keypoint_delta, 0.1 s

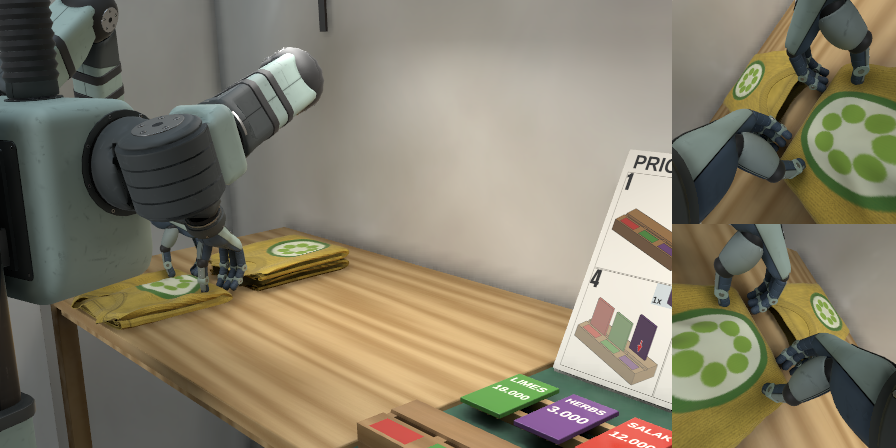R -227 438 1450, -17 99 -4, 52 12 84, 31, tips 13 17 105, 18 61 105, 4 61 106, -11 62 102. L -291 438 1538, -7 99 -15, -92 -12 -37, 30, tips 13 -18 104, 18 -61 105, 3 -60 105, -10 -61 102. Base. Camera 465, -1 23 97, 100 5 0

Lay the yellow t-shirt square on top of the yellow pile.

R500507500t500500500i500500500m500499500r500501500 L500507500495499499503500502t500500500i500500500m500500500r500500500 B500500500
